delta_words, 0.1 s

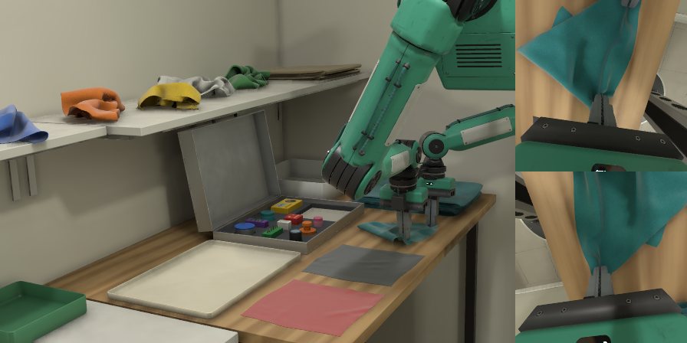R 448 572 1889, -3 100 -7, -85 1 53, 2. L 347 558 1751, 4 99 9, 85 1 -52, 2. Base. Camera 585, -1 21 98, 100 4 0

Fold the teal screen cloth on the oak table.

R down 3 tipaway 0 close 2 L right 0 close 2 B500500500
